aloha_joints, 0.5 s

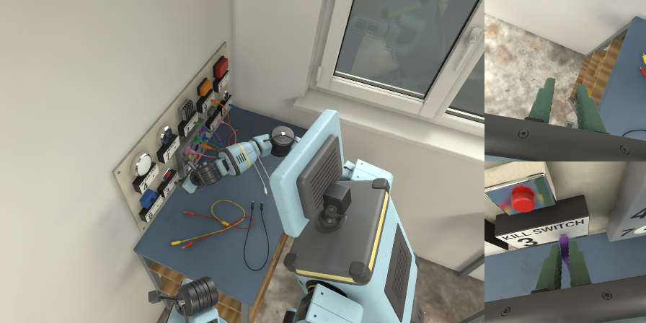R joints 131 14 -97 74 57 -66 68, 735 -49 126, 71 2 -71, 2 -100 0, 11. L joints 131 72 -52 114 90 -115 48, 448 415 294, 41 9 -91, 18 -98 -1, 28. Torso joints 310. Base. Camera 177 586 1279, 25 -57 -78, -91 -42 1
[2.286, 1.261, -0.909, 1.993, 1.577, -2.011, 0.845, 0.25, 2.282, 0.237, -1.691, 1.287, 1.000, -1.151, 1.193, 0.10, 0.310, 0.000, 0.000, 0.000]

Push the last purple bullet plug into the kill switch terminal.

[2.283, 1.258, -0.912, 1.987, 1.572, -2.008, 0.842, 0.25, 2.272, 0.220, -1.688, 1.231, 0.993, -1.124, 1.166, 0.00, 0.310, 0.000, 0.000, 0.000]
